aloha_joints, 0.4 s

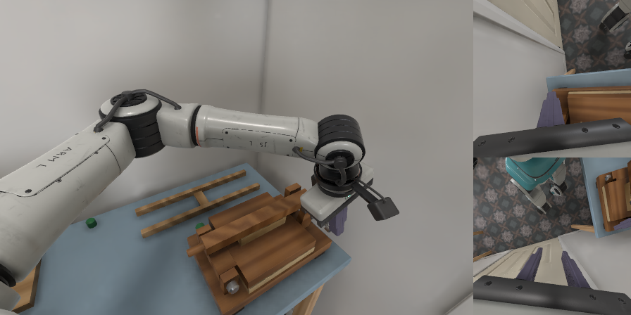R joints 138 60 -102 116 -55 106 -65, 328 -265 328, 0 0 -100, 83 56 0, 50. L joints 93 19 -92 93 -101 74 -45, 522 -10 134, 29 -19 -94, -80 49 -35, 0. Torso joints 362. Base. Camera 146 41 529, 73 38 -56, 47 -89 0
[1.624, 0.330, -1.607, 1.631, -1.761, 1.287, -0.783, 0.00, 2.407, 1.050, -1.772, 2.027, -0.962, 1.856, -1.139, 0.39, 0.362, 0.000, 0.000, 0.000]

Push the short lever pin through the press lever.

[1.611, 0.351, -1.614, 1.611, -1.758, 1.277, -0.822, 0.00, 2.403, 1.043, -1.774, 2.019, -0.964, 1.855, -1.142, 0.39, 0.361, 0.000, 0.000, 0.000]
